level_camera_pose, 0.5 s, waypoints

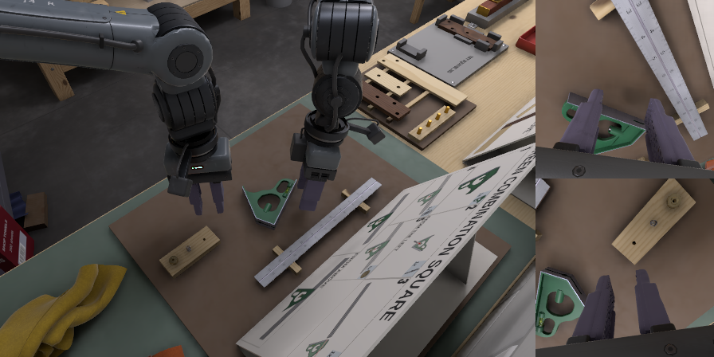R -106 544 382, 3 99 -11, -100 2 -9, 25. L 63 565 418, -16 97 -19, 0 -20 -98, 45. Base. Camera 622, -1 78 63, 100 1 0
R473636346503599489400502491025 L516641355484597481500480402045 B500500500

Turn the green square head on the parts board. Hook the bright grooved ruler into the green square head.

R473634352511594467404502474025 L525640355478595477423468444045
